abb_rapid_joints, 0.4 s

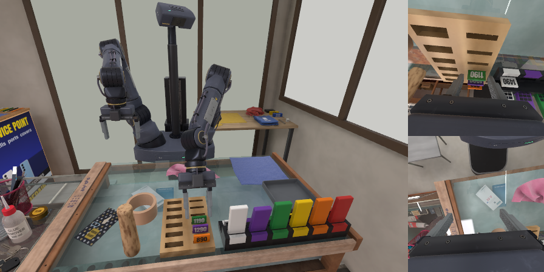R joints -51 10 -39 103 -14 74 17, 387 -183 1101, 0 0 -100, 0 100 0, 110. L joints -18 49 -6 78 -48 30 49, 677 107 971, 57 3 -82, -6 100 0, 56. Torso joints 532. Base. Camera 1100 83 1405, -91 8 -40, 8 100 2
T_ROB_R: MoveAbsJ [-51.2,10.4,-38.6,102.9,-13.7,74.0,17.1], vmax, fine, tool0;
T_ROB_R: g_MoveTo 110.0;
T_ROB_L: MoveAbsJ [-17.6,49.0,-6.0,78.4,-48.1,30.5,49.4], vmax, fine, tool0;
T_ROB_L: g_MoveTo 56.1;
Set_torso [531.7];
Set_base [0.0,0.0,0.0];

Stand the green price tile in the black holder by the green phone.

T_ROB_L: MoveAbsJ [-16.8,51.0,-6.1,76.7,-48.1,29.7,49.1], vmax, fine, tool0;
